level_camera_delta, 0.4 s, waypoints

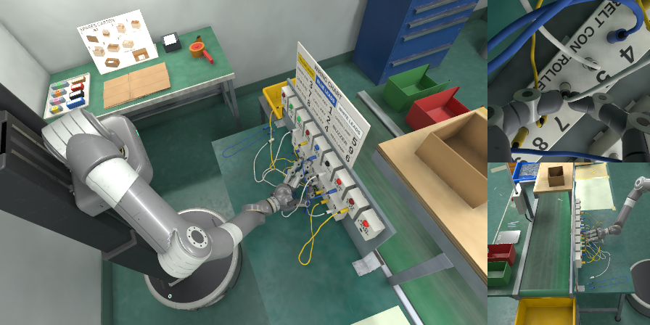R 161 940 485, 86 13 49, -23 -77 60, 4, tips 0 -18 160, 30 104 172, 0 9 162, -30 103 172. Base. Camera 1781, -11 83 54, 99 13 0

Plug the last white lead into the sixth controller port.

R495499498500500499513t500497498i500521485m500510497r500523484 B500500500
